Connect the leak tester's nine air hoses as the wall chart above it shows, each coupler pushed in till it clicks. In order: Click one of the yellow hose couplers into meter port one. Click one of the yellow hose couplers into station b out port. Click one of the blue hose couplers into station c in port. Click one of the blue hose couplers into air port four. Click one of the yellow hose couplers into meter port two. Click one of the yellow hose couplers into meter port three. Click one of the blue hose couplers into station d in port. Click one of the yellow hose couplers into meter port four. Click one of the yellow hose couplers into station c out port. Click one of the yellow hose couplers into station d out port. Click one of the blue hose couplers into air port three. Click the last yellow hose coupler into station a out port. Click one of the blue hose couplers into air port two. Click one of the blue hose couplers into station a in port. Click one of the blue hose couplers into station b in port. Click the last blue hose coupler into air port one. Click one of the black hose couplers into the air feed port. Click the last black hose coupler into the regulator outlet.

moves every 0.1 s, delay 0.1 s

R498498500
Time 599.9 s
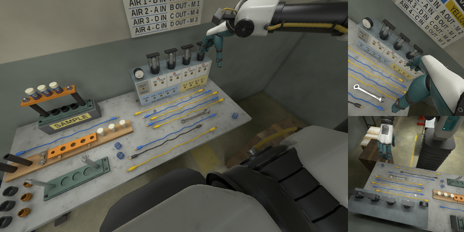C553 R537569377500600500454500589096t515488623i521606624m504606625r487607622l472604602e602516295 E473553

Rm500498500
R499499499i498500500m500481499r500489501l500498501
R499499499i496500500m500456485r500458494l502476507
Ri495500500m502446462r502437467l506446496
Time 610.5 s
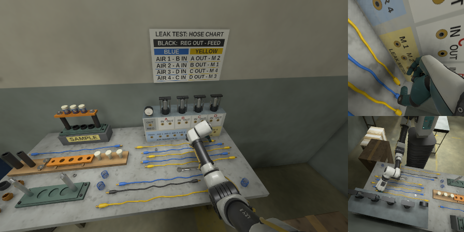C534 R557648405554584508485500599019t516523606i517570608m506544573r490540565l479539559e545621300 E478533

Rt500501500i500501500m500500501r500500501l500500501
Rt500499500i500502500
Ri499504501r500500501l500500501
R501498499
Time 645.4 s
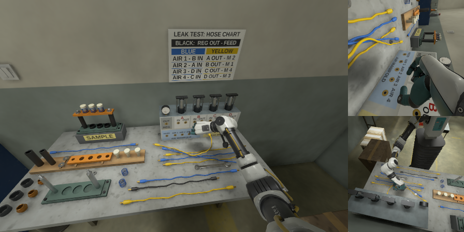C534 R535635404484570570402497480018t517524607i517570608m506544574r490540566l478539559e576611300 E478533

R478502497483519508500
R476501496482520508500
R475499496483521509500
R476499497484521510500
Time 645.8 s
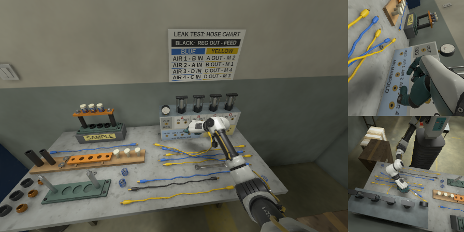C534 R527637403492584554402484509018t517524607i517570608m506544574r490540566l478539559e567615300 E478533

R476498497484522511500
R476499496484522511500
R475500496484522512500
R475500496485522512500
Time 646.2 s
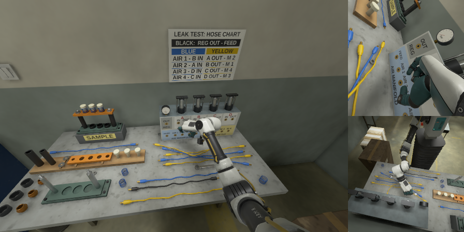C534 R517638401492593536412476542018t517524607i517570608m506544574r490540566l478539559e557619300 E478533

R475499496486523512500
R476499496487522512500
R476499496487522512500
R476499496487522512500
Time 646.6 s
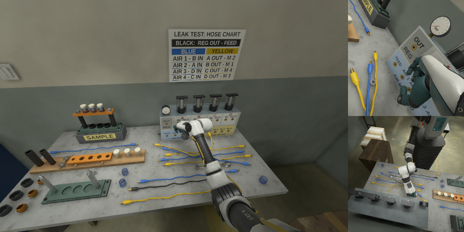C534 R508639400484597521435474571018t517524607i517570608m506544574r490540566l478539559e547622299 E478533

R475499496488523513500
R474500496489524514500
R475500495489523514500
R476501495490523514500
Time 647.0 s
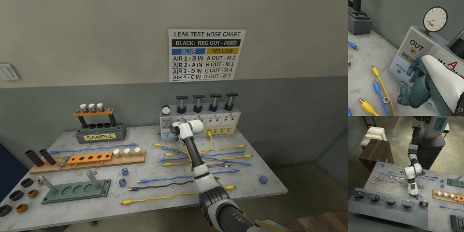C534 R497639398471595511466479592018t517524607i517570608m506544574r490540566l478539559e536624297 E478533

R476503495490524514500
R477508495491524515500
R479515496491523514500
R482520496491521513500
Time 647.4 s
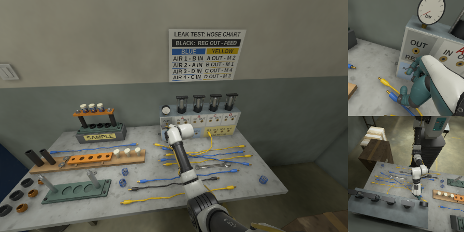C534 R488642396456589510501489599018t517524607i517570608m506544574r490540566l478539559e526625293 E478533

R485518497493516510500
R489514497496511507500
R494507498498506503500
hold
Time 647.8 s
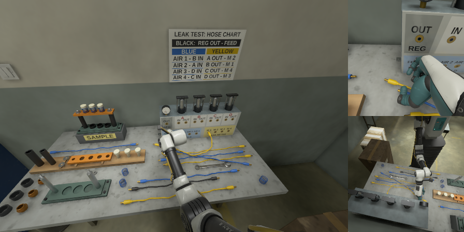C534 R482649396447584512522499598018t517524607i517570608m506544574r490540566l478539559e520626289 E478533

hold
hold
R495504500500499498500
R490511502499499495500
R484518504498499491500
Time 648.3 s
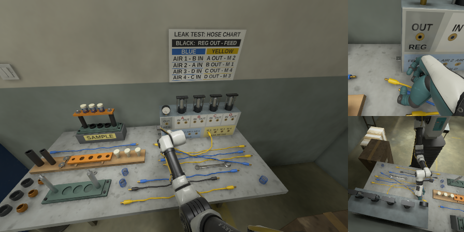C534 R481650396448585512523500597018t517524607i517570608m506544574r490540566l478539559e519626289 E478533

R481521506498499489500
R481523505498499490500
R484521503499499493500
R489514503i500503500
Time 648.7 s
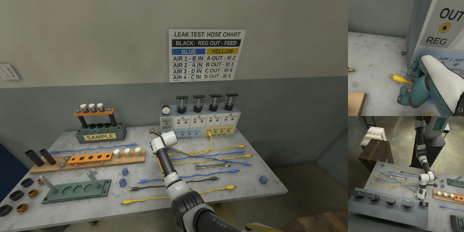C534 R475659398459591509521500598017t517524607i517568608m506544574r490540566l478539559e512621292 E478533

R493507503499499499500
R496504501i500505500
R496505499i499505500
R496507499
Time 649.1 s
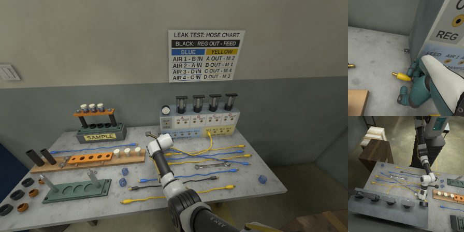C534 R473662399462592510522498598017t517524607i517568607m506544574r490540566l478539559e509620294 E478533

R496509500i499504502
hold
R497509500t500505500i499503502
Ri500501501
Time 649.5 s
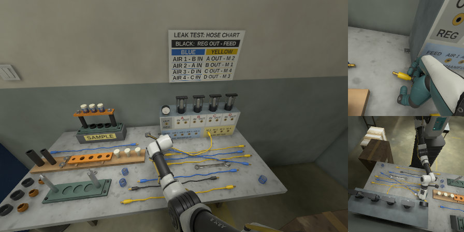C534 R472663398462592511522497597018t517524607i517571607m506544574r490540566l478539559e509621293 E478533

hold
hold
hold
Rt500501500
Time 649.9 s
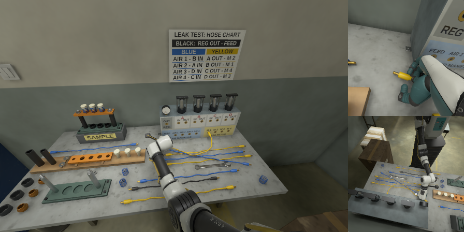C534 R472665398462592510521499598013t517529607i517571608m506544574r490541565l478539559e510620292 E478533

Rt500499499i501497499l501500500
Rt501508496i502488496m500500497r500500499l501500498
Rt502518491i504480490r500500497
Rt503524487i505478487m500500497l501500497
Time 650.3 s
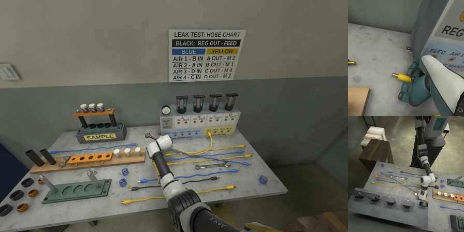C534 R472665398462592509521499598005t518533604i518562605m506544573r490541563l479539558e510620292 E478533

Ri504482490m500500497r500500497
Rt502521488i504481489m500500497l500500498
Ri504479488m500500497r500500497l500500498
Rt502520487i505478487m500500497l500500498
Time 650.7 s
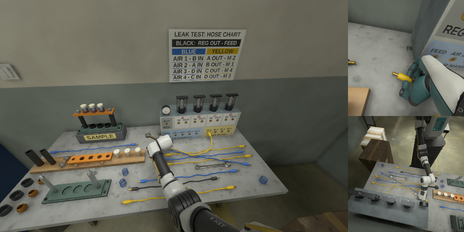C534 R472665397462592508521500598001t518537605i518562606m507544569r490540560l479539555e510620293 E478533

Rm500500497r500501497l500501498
hold
Ri505478485m500500497l500501498
Rr499501499
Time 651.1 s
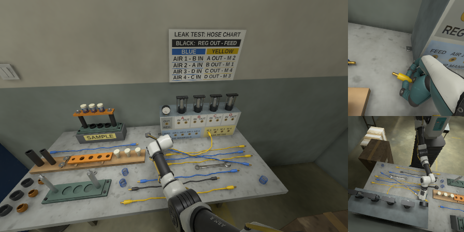C534 R472665397462592508520500598001t518537605i518562607m507544565r491541557l479540553e510620293 E478533

R499498499
R499495499t502520486m500501499r499501499l500501499
R500488498500501500500
R502478498500503500500
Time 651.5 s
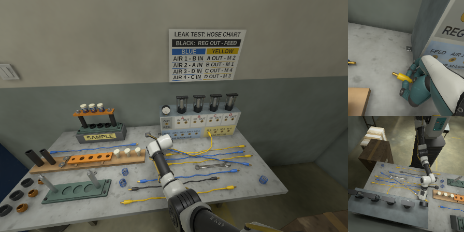C534 R472664397462592508521500598001t518537605i518562607m507544563r490542556l478541551e510620292 E478533

R507469498500506500500
R514460497501511500500
R520454497501515500500
R523451496500518500500
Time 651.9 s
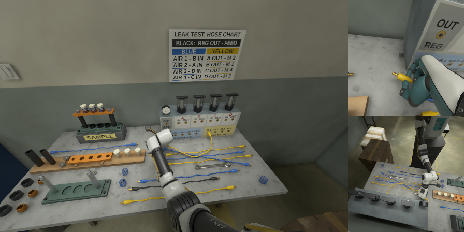C534 R476652397463592513531500595001t518537605i518562607m507545563r490542556l478542551e509621291 E478533

R524449496500519500500
R525447496500520501500
R528449496500521500500
R532456496500521500500
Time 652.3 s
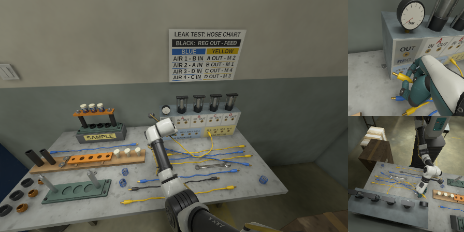C534 R487632396466591523556500583001t518537605i518562607m507545563r490542556l478542551e508619292 E478533

R538467495500520500500
R545476494500519500500
R551483494500520500500
R555487494500521500500
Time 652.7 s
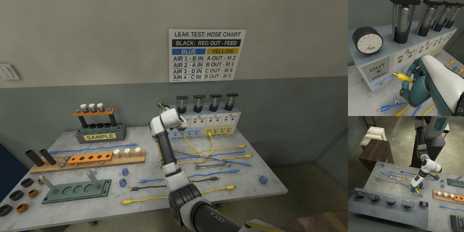C534 R503620395473591531576500565001t518537605i518562607m507545563r490542556l478542551e510618296 E478533

R555488494500520500500
R554488494500520500500
R553488493500520500500
R552488494500520499500
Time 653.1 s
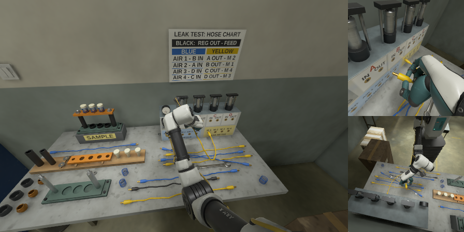C534 R526616394483591538591501540001t518537605i518562607m507545563r490542556l478542551e521619300 E478533

R548491496500518499500
R542496501500516499500
R530507508500512500500
R516518516500507500500
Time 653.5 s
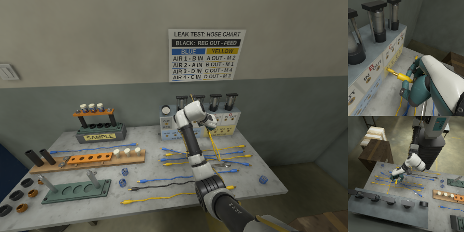C534 R545614394493591541598500517001t518537605i518562607m507545563r490542556l478542551e532617304 E478533

R504526520
R498526519
R496523517
R497516516
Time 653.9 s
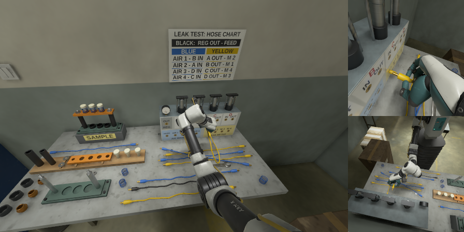C534 R547625402494591541599500513001t518537605i518562607m507545563r490542556l478542551e534616306 E478533

R498509513
R499503508
R499500504
hold
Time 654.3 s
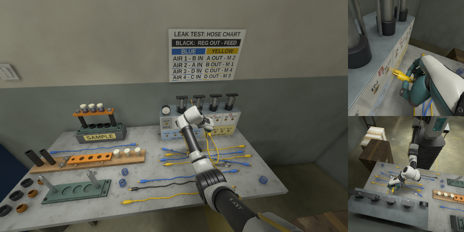C534 R547629407494591541599500513001t518537605i518562607m507545563r490542556l478542551e533614308 E478533

hold
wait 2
R499498502t501519487i505478484r500501500
R498498506
R498497508
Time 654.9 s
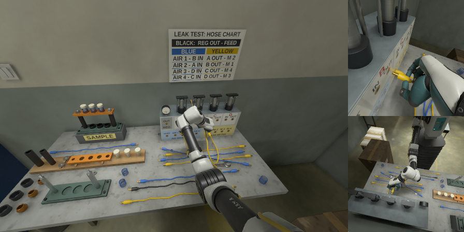C534 R546629407494591541599500514001t518537605i518562607m507545563r490543556l478542551e533613309 E478533

R498497508
R499495507
R499494505
R499494503
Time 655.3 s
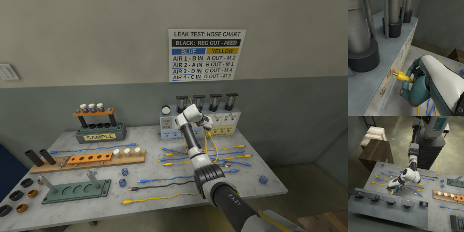C534 R546629411494591541599500513001t518537605i518562607m507545563r490543556l478542551e532610311 E478533

hold
R498496501
hold
hold
hold
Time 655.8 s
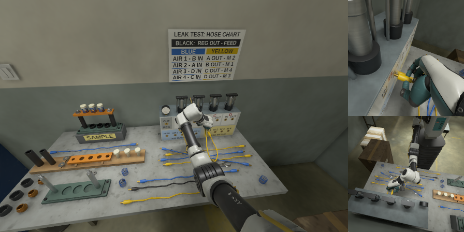C534 R546628412494591541599500513001t517537605i518562607m507545563r490543556l478542551e531609312 E478533

R497495503
R496495506
R495495509
R494496510
R493495512
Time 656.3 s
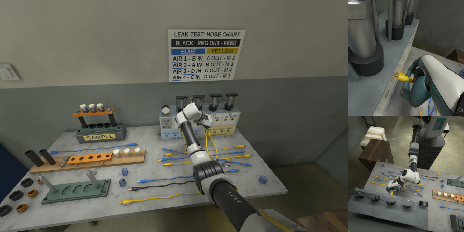C534 R546628413495591540599500513001t516537605i518562607m507545563r490543556l478542551e530607314 E478533

R492495513
R492496512t506520486i505478485
R492497510
R492497509
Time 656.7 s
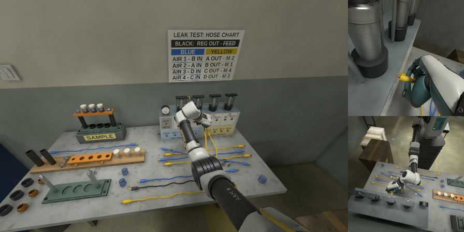C534 R545628416495591540599500512001t513538604i518563607m507545563r490543556l478542551e528604317 E478533

R492497507
hold
hold
R495497502
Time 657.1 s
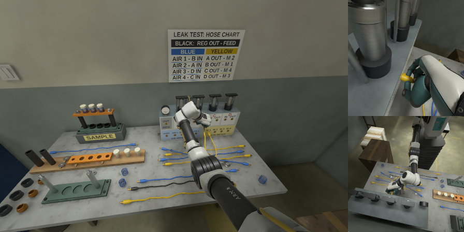C534 R544628417495591541599500512001t514538604i518563608m507545563r490543556l478542551e528604316 E478533

R497497499
R499498496
R500498494
hold
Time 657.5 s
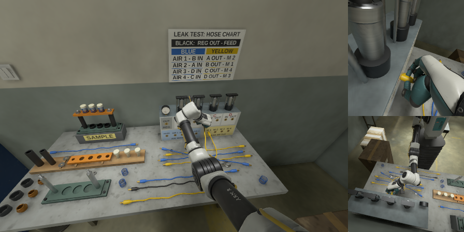C534 R545628416494591541599500513001t515538604i518563608m507545563r490543556l478542551e529605314 E478533

hold
hold
Rt502511494i502487493
Rt499500500i500499500
Rt500498500i500502500
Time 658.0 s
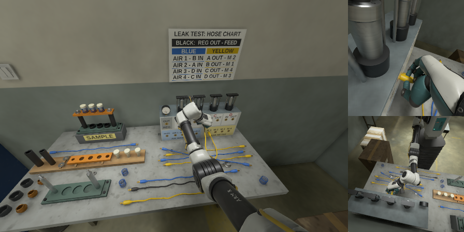C534 R545628415494591541599500514001t516538605i518562608m507545563r490543556l478542551e530606313 E478533

Rt500496501i500504500
Rt500496500i500504500
hold
Rt501495501i500500499m500499504r500498503l500499501
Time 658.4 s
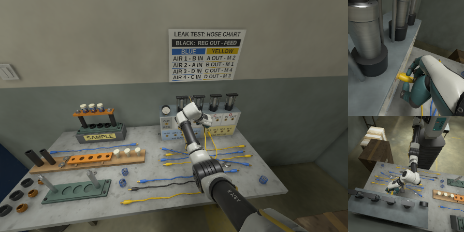C534 R545628415494591541599500514008t516533605i518567608m507545563r490543556l478542551e530606314 E478533

Ri500499500m500498507r500497504l501498505
Rt501496501m500498507r500498506l500499504
Rm500500506l500499503
R500498498m500501504l500500502
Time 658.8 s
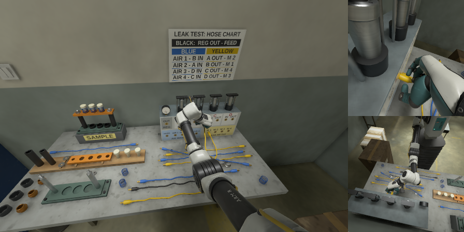C534 R545628415494591541599500514011t517529606i518566608m507542570r490540561l478540555e530606314 E478533

Rm500501503r500500502
Rr500500502l501500502
Rr500500502
R500495497r500500502l501500502
R500490495r500500502
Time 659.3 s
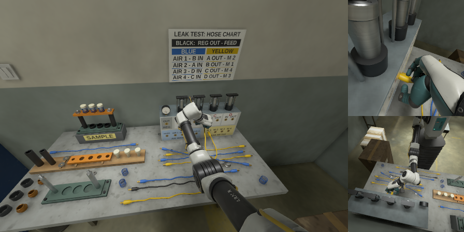C534 R546628415494591541599500514012t517528606i518566608m507544574r490540564l478539558e530607314 E478533

R500483490
R501475486t500495500i499504499
R502468480
R502465476
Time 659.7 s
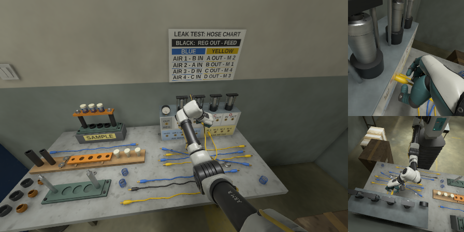C534 R546622411494591541599500514014t517527606i517567608m507544574r490540566l479540559e531608313 E478533

R502471479t500499500i500501500
R501478485
R500488492
hold
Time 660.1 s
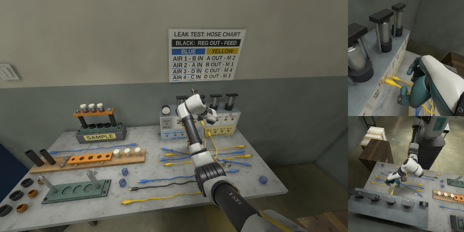C534 R547611404494591541599500514019t517523606i517570607m507544574r490540566l479540559e532609312 E478533

hold
hold
B499497500
B498489500
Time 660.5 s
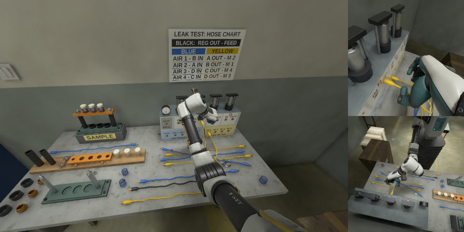C534 R547611403494591541599500514019t517523606i517570607m507544574r490540566l479540559e532609312 E478533

B496479500
B493469500
B492463499
B492464499
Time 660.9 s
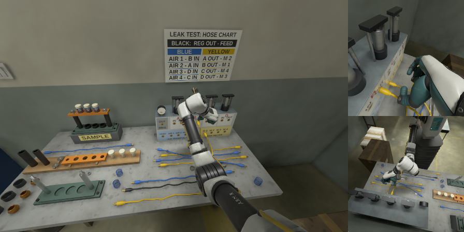C534 R548610404494591541599500513019t517523606i517570607m507544574r490540566l479540559e532609312 E478533

B493467499
B495475500
B497486500
R495497498
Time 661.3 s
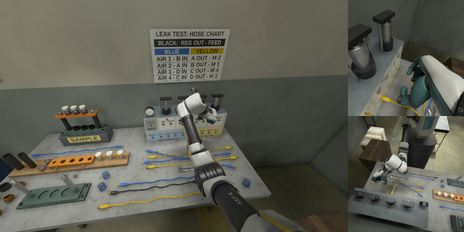C534 R546611403494591541599501514019t517523606i517570607m507544574r490540566l479540559e529609311 E478533

hold
hold
hold
hold
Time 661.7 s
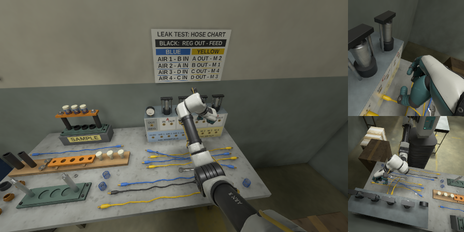C534 R547610403494591541599500514019t517523606i517570607m507544574r490540566l479540559e533609312 E478533

hold
hold
hold
hold
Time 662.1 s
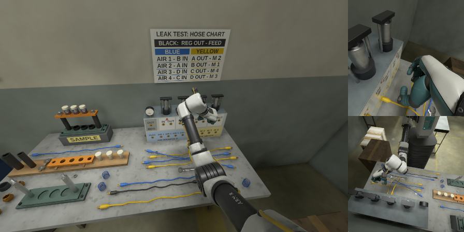C534 R547611403494591541599500514019t517523606i517570607m507544574r490540566l479540559e532609312 E478533

hold
hold
R503502494498497498500
R506506489496493495500
